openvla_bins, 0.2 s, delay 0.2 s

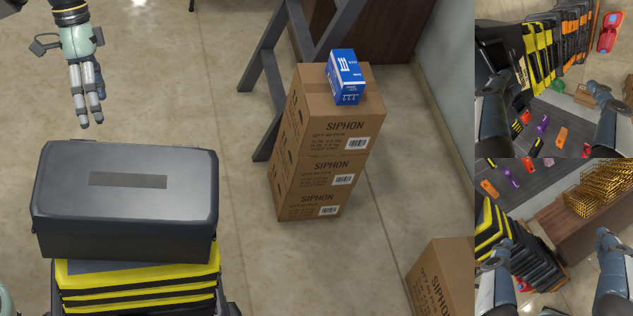R -479 308 893, 78 50 37, -37 85 -38, 126, tips 0 -75 146, 12 74 147, -12 74 147. L -251 -97 1158, 17 89 42, -6 -42 91, 111, tips 0 61 146, 12 -74 147, -12 -60 147. Camera 2200, 11 -60 -79

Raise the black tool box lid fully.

128 128 128 128 128 128 255 128 128 128 128 128 128 128 128 128 138 140 108 108 128 125 199 128 125 128 128 128 128 128 132 128
